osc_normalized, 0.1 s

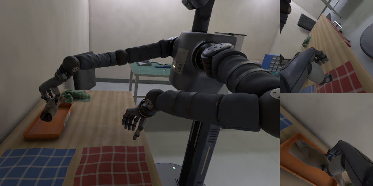R 729 -19 906, 1 -10 -99, 100 4 0, 8, tips 13 26 124, 22 50 125, 3 47 126, -12 51 120, -28 49 109. L 351 197 883, 26 1 -97, -7 100 -1, 44, tips 15 -17 124, 21 -76 125, 4 -76 125, -13 -76 122, -28 -79 109. Base. Camera 460 771 1279, -19 -91 -36, -98 17 9

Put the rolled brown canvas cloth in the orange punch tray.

[0.022, 0.002, -0.032, 0.000, 0.000, 0.000, 1.00, 0.000, 0.000, 0.000, 0.000, 0.000, 0.000, 0.000, 0.000, 0.000, 0.000, 0.000, 0.000, 0.000, 0.000, 0.000, 0.000, 0.000, 0.000, 0.000, 0.000, 0.000, 0.09, 0.000, 0.000, 0.000, 0.000, 0.000, 0.000, 0.000, 0.000, 0.000, 0.000, 0.000, 0.000, 0.000, 0.000, 0.000, 0.000, 0.000, 0.000]
